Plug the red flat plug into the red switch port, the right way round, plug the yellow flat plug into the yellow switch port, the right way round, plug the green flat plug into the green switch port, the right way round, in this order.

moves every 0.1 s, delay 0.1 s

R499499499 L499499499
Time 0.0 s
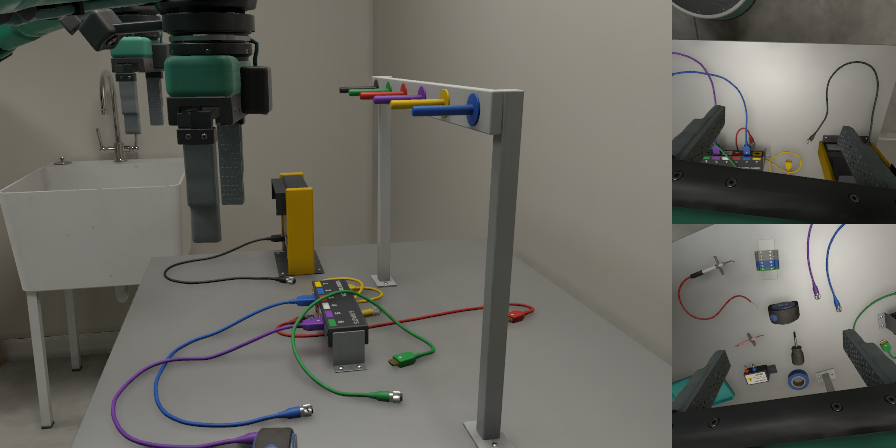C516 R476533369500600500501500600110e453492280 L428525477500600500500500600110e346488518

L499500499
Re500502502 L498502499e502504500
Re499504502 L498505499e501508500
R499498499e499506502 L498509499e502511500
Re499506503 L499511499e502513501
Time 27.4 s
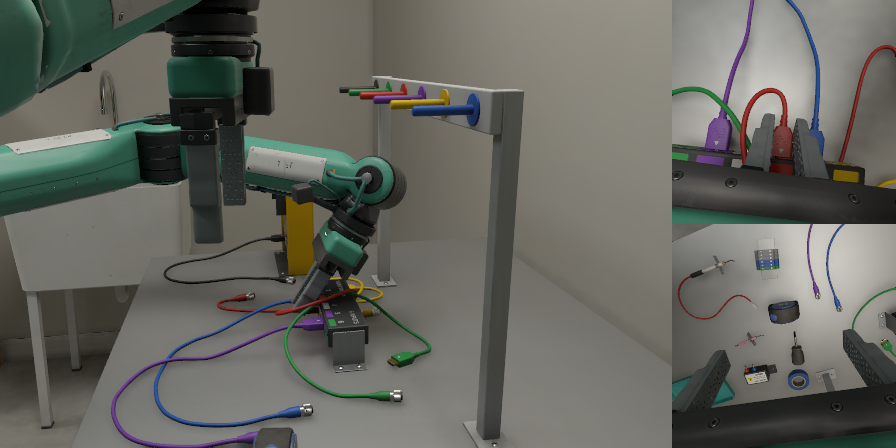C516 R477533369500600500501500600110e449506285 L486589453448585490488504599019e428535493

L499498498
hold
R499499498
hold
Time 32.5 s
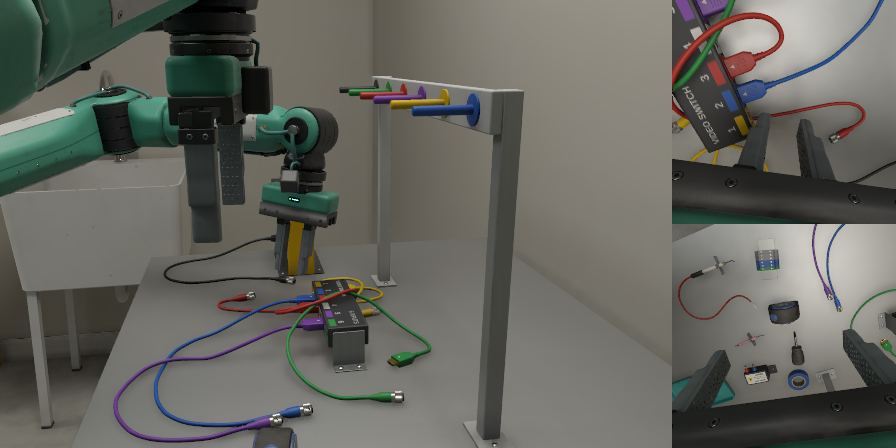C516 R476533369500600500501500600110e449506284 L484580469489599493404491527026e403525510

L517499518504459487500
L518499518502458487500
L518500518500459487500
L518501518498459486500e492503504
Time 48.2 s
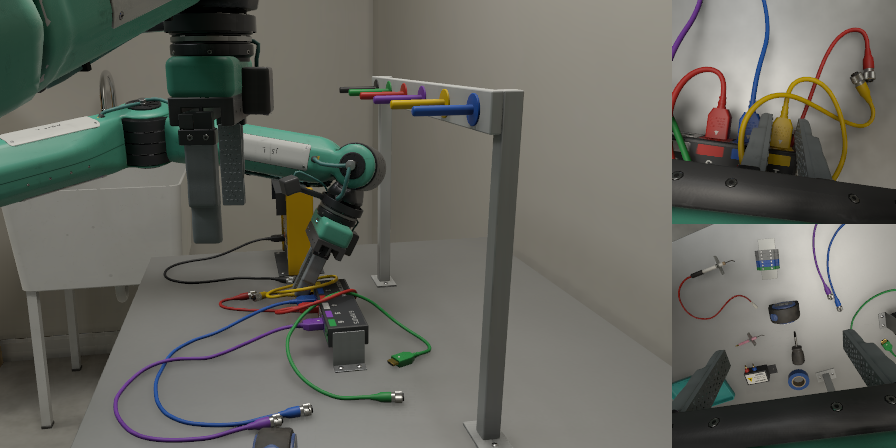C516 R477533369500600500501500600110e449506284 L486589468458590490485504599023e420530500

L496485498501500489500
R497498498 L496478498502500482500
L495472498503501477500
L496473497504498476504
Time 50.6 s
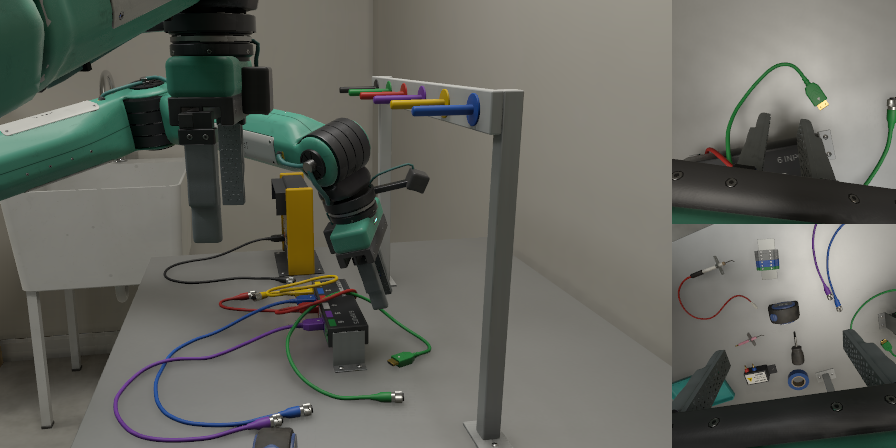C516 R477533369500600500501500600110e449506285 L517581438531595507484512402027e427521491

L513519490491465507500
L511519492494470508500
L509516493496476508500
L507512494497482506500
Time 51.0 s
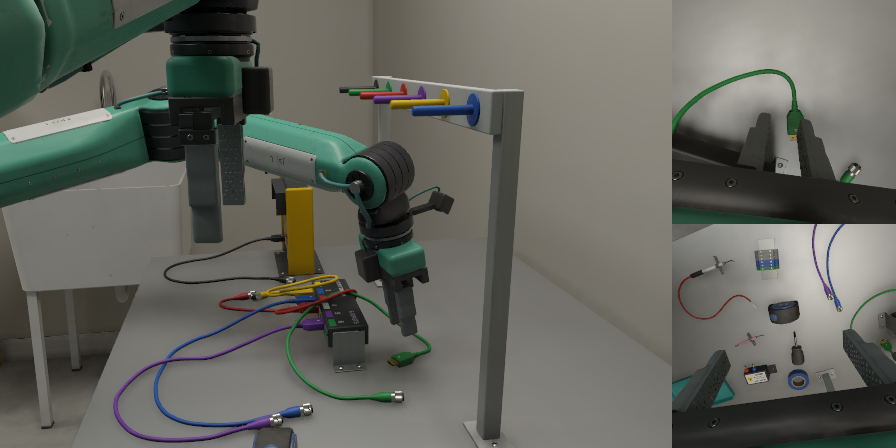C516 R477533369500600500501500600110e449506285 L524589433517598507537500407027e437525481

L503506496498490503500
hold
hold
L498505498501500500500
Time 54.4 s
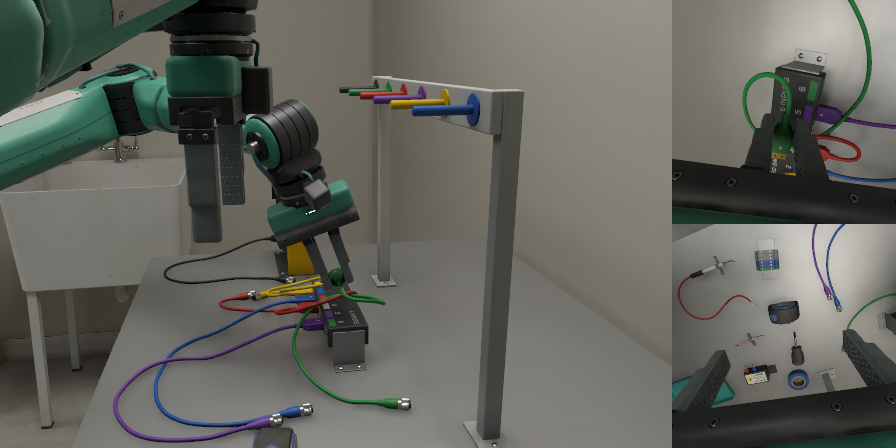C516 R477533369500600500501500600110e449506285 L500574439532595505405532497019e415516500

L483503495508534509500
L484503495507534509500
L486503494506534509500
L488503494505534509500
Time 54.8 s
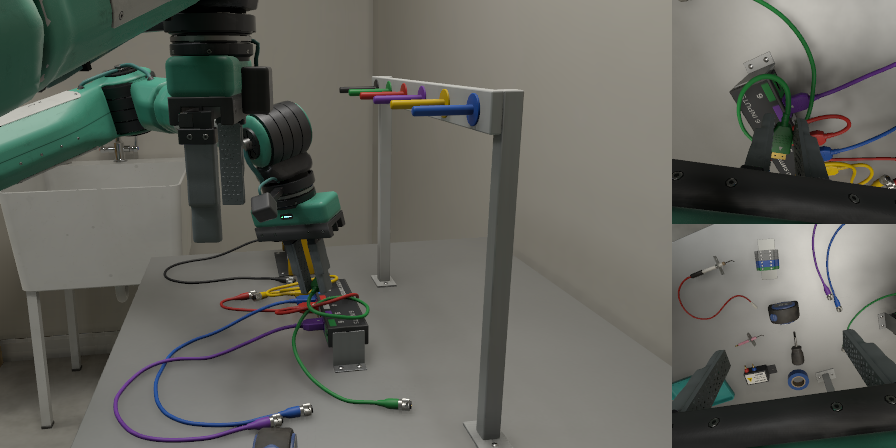C516 R477533369500600500501500600110e449506285 L493576437521598503415517549019e414516500

L489503493504534508500e507501495
L491503493503533508500e507501495
L492502494502531507500e507502495
L493502495501527506500e506502496
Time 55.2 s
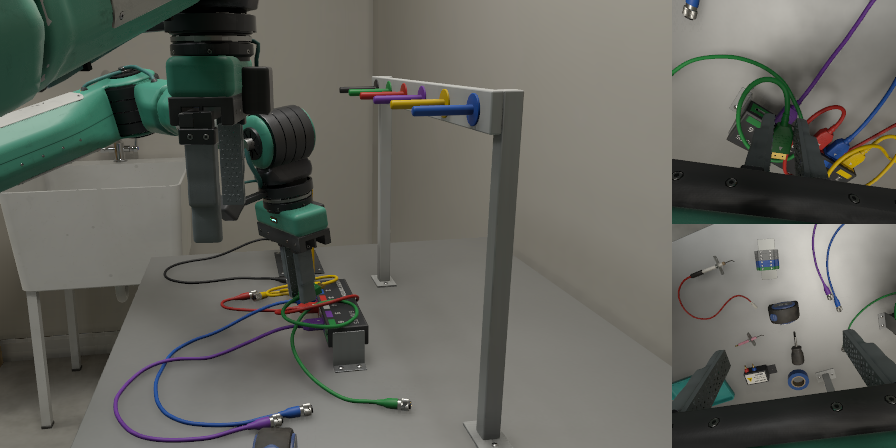C516 R477533369500600500501500600110e449506285 L488578435511599502450504586019e416517499

L495501495500522505500
L496501496500516504500
L497500497500509502500
hold
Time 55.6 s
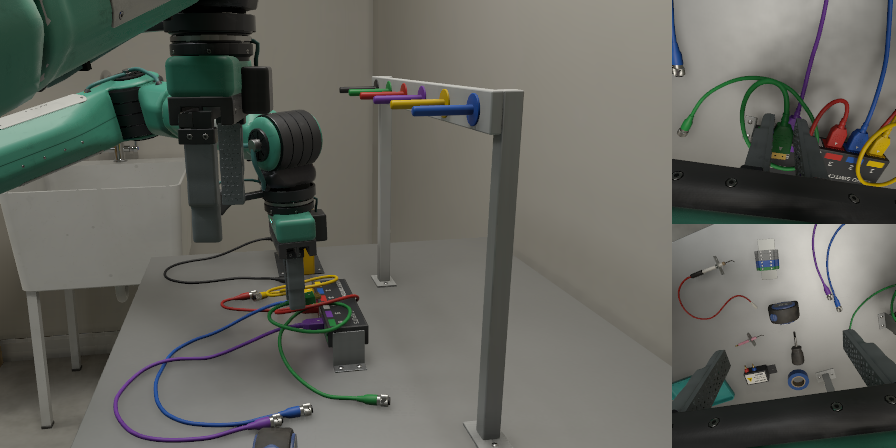C516 R477533369500600500501500600110e449506285 L486579433504600500482500598019e418518498

hold
hold
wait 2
L498504497499501501500
L497509495497501503500
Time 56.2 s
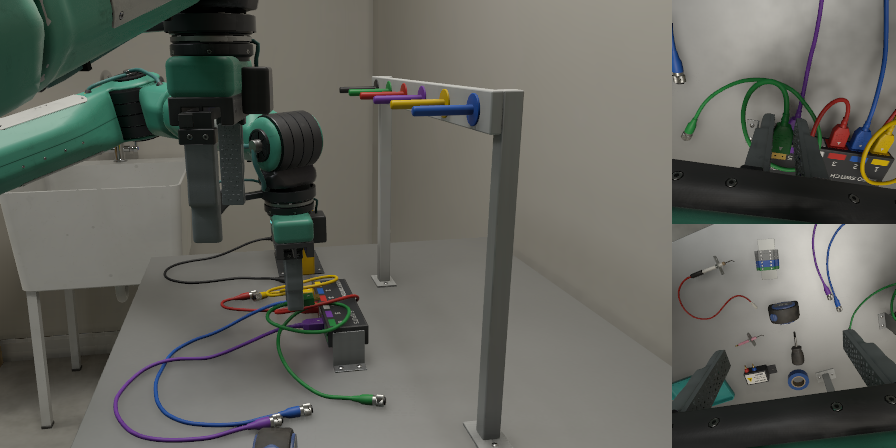C516 R477533369500600500501500600110e449506285 L486579433503600500485500599019e418518498

L497513495497501505500
L498515495498501506500
L499514495499501506500
L500512496500501505500
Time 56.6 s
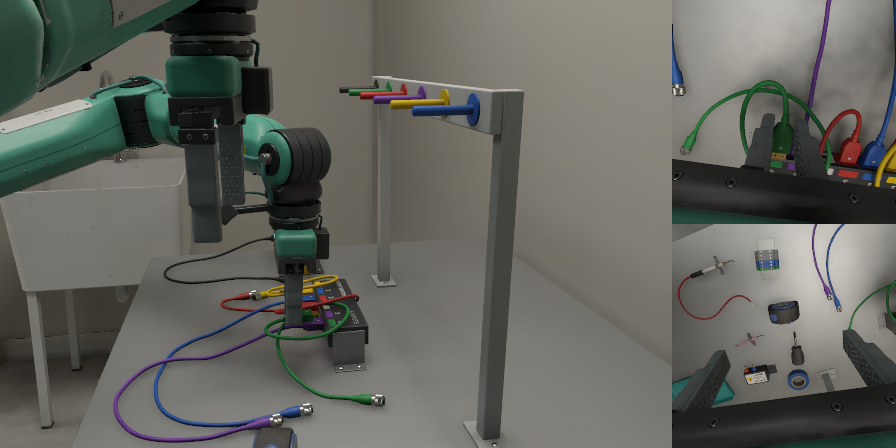C516 R477533369500600500501500600110e449506285 L486585431497600496486503599019e420521497

L501509497500500503500
L502506499500500502500
L503502500
L503500499500500500500
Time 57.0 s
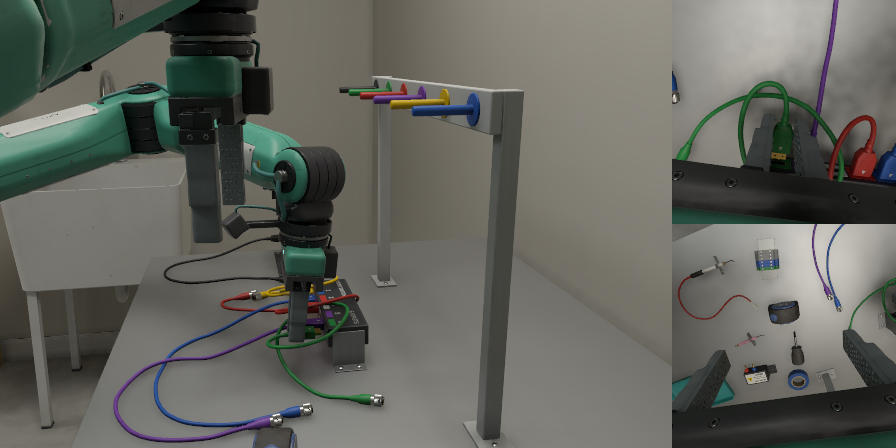C516 R477533369500600500501500600110e449506285 L487589430491599496486503599019e423523495

L501499499
hold
hold
hold
L500498500500499500500
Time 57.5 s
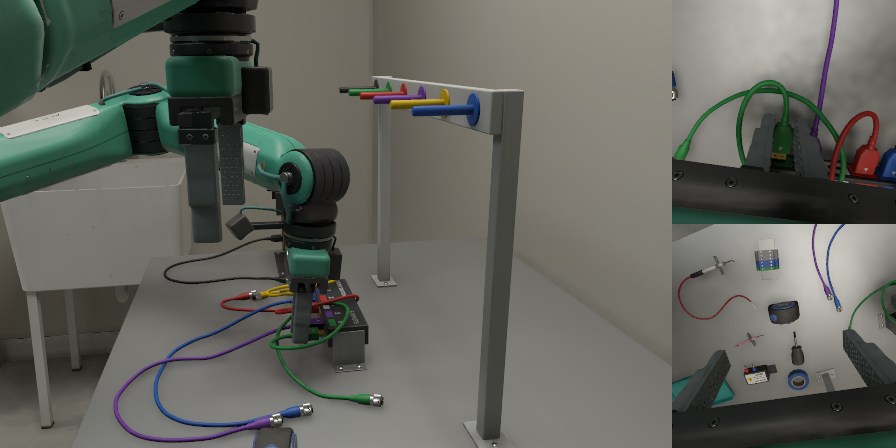C516 R476533369500600500501500600110e449506285 L487590430490599496486503599019e424523495

L501498500
L501499500
L502499499
L502499499
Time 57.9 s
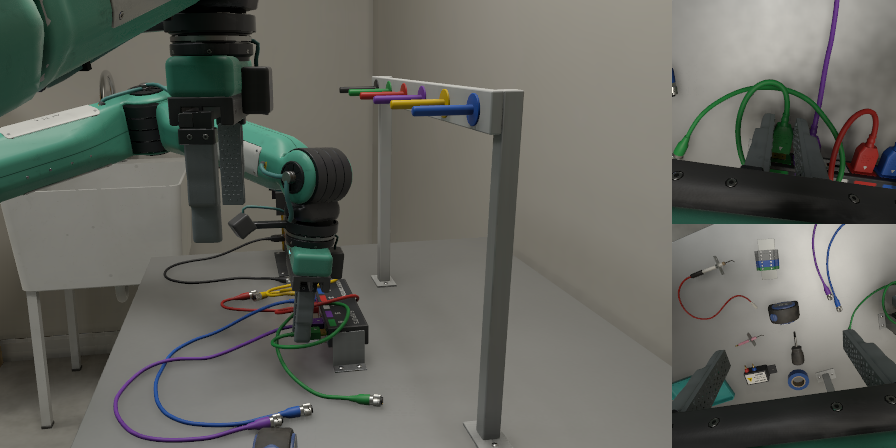C516 R476533369500600500501500600110e449506285 L488589431490599496486503599019e424523494

L503499500
L504499500
L505499500
L507499501
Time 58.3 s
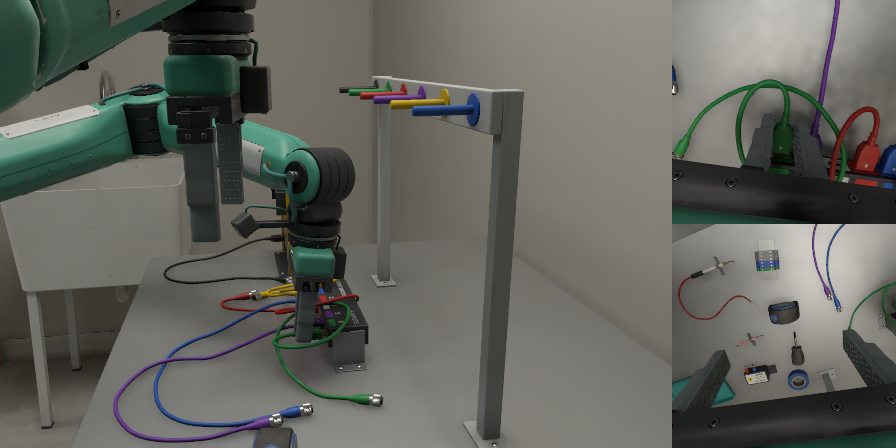C516 R476533369500600500501500600110e449506285 L489589431489599496485503599019e425524494

L509499501e503497496
L510500501500500498500
L511500501
L509499501
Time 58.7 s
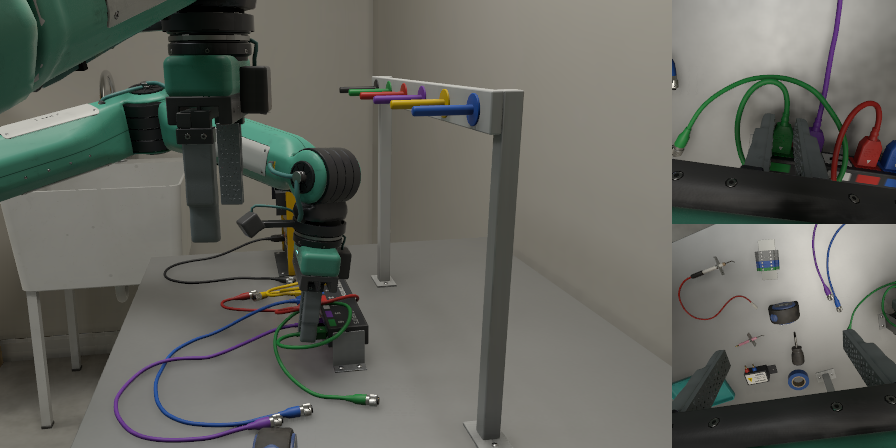C516 R476533369500600500501500600110e449506285 L490590431488599495485503599019e426523493

hold
hold
L505499500
L501499500
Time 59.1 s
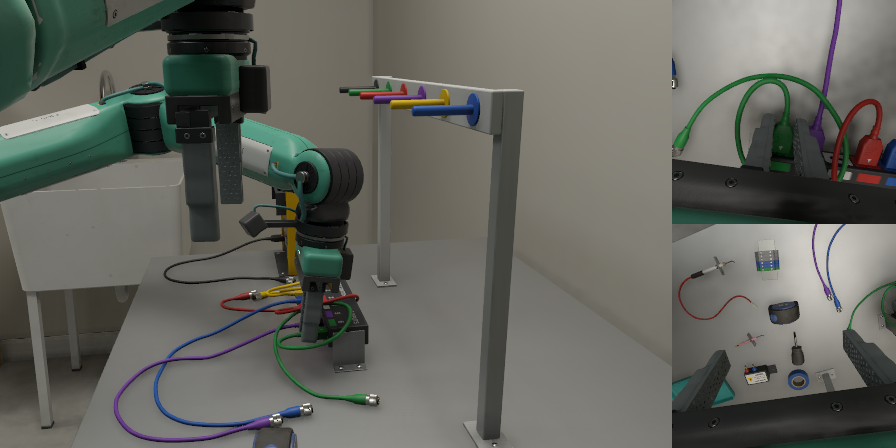C516 R476533369500600500501500600110e449506285 L490590431488599495485503599019e426523492

L499498499
L497498499
hold
hold
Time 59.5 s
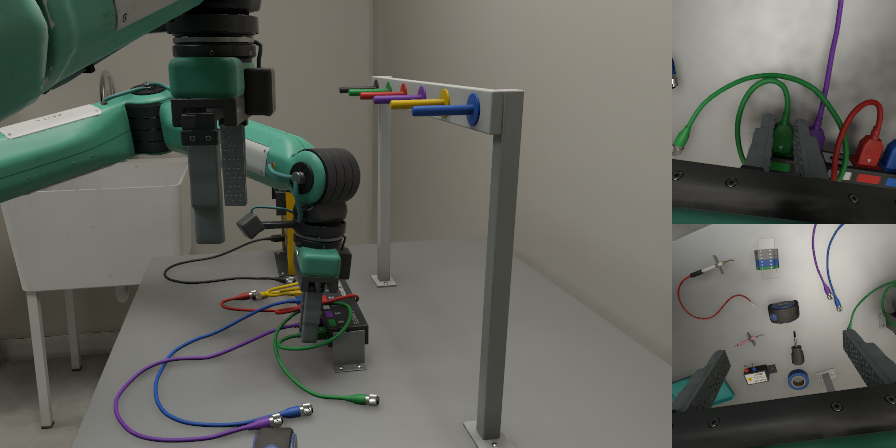C516 R477533369500600500501500600110e449506285 L490590431490599496485503599019e425523493

L498498498
hold
L498498499500500500510
L498498498500500500504
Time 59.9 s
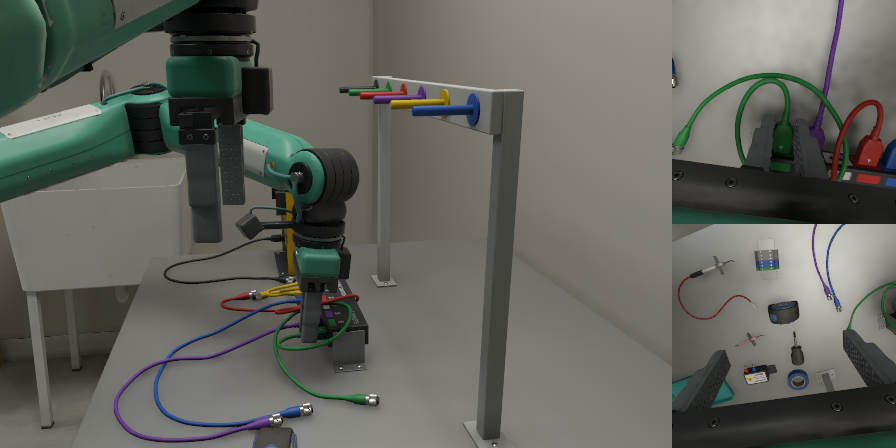C516 R477533369500600500501500600110e449506285 L490590431490599496485503599019e425523493

hold
L499498501
L499497499
L498494499
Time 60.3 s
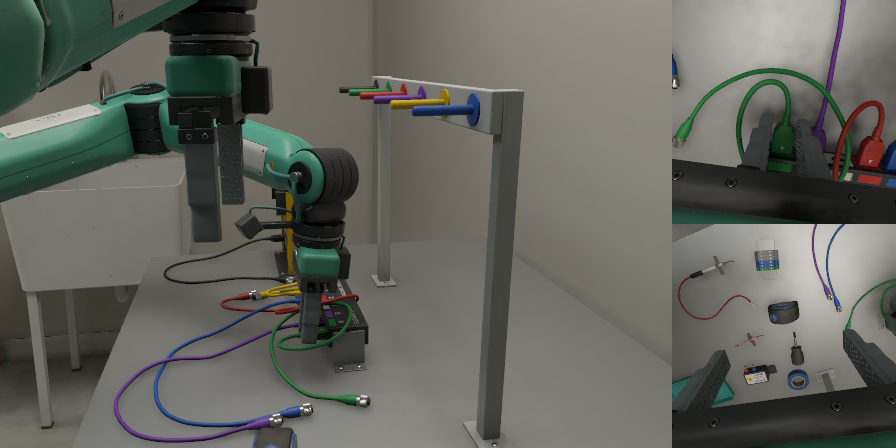C516 R476533369500600500501500600110e449506285 L490590431490599495485503599022e425523493

L497490499
L496483499501500498500
L494475499501500496510
L488469497501500496500
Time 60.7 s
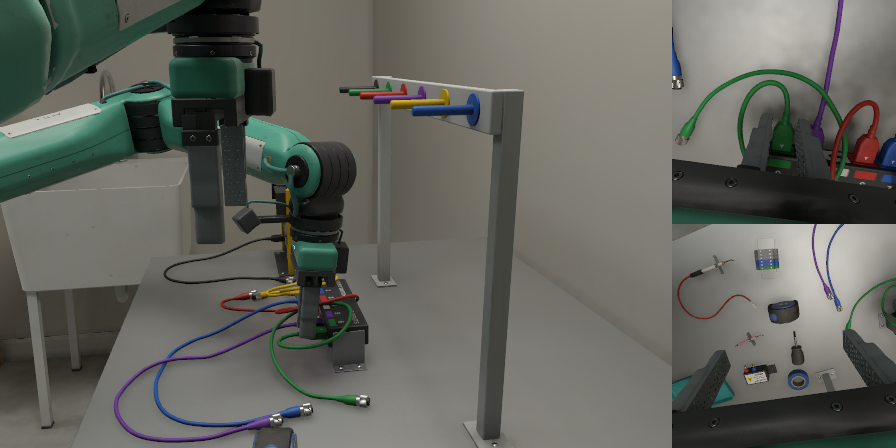C516 R477533369500600500501500600110e449506285 L490586430492600496485503599023e424522494

L482471496501500498521
L480470496502500498500e490486504
L478467496502500498532e488483504
L477469495
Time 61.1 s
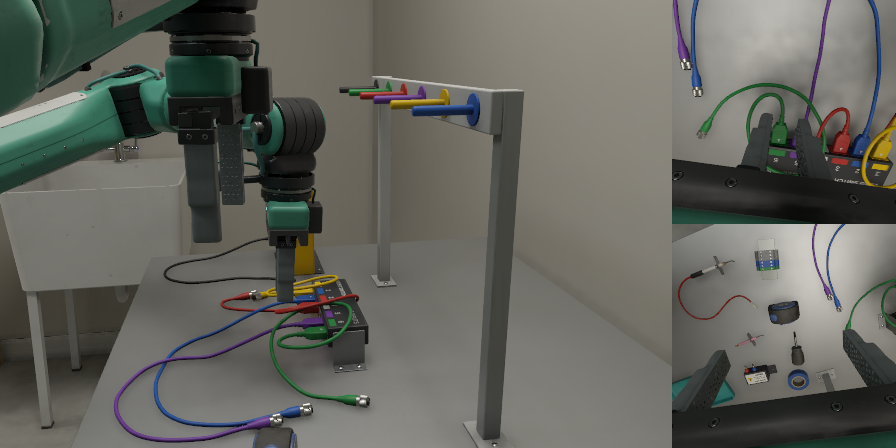C516 R477533369500600500501500600110e449506285 L482572429496600498486502599029e419517497

L478473496501500499526
L482479497
L486484497
L492491497500500500500
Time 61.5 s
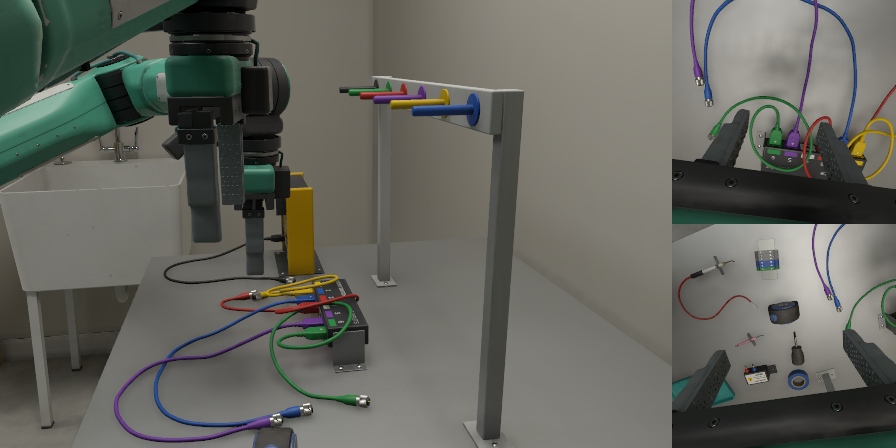C516 R476533369500600500501500600110e449506285 L473562428498600499486501599065e414512499

hold
hold
hold
hold
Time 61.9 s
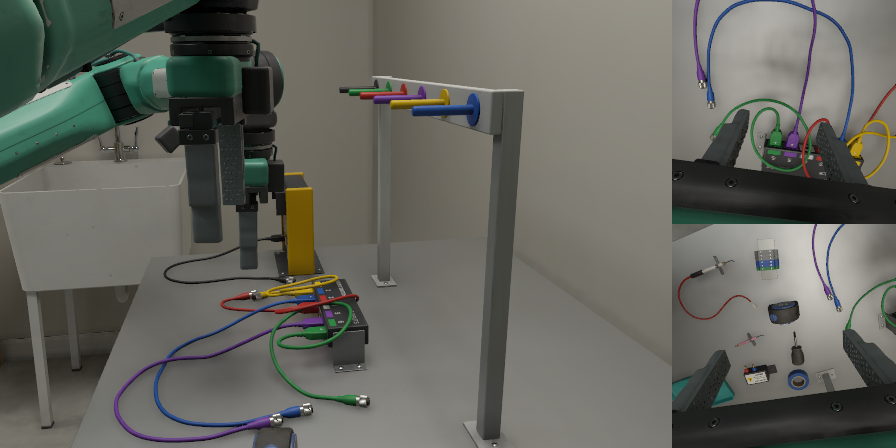C516 R477533369500600500501500600110e449506285 L472561428498600499486501599065e413512499

hold
hold
hold
hold
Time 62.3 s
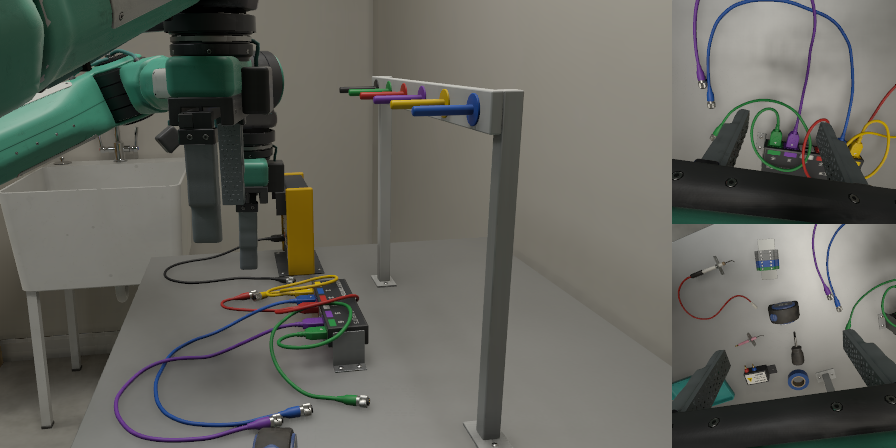C516 R477533369500600500501500600110e449506285 L472561428498600499486501599065e413512499

hold
hold
hold
hold
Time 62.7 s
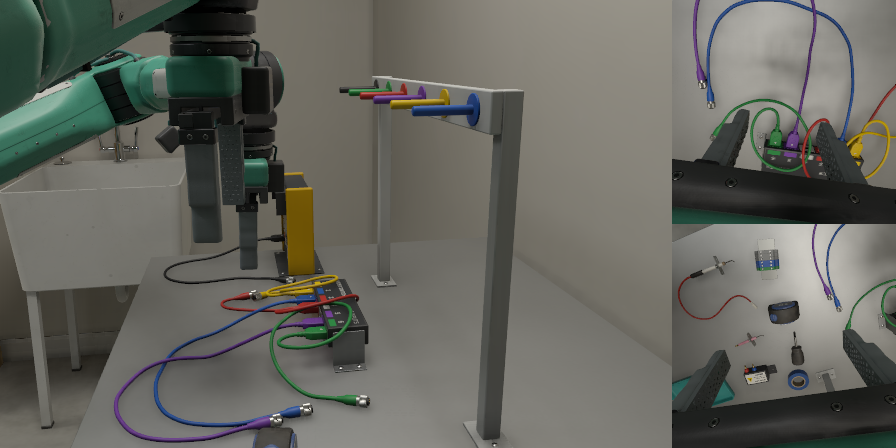C516 R477533369500600500501500600110e449506285 L472561428498600499486501599065e413512499

done
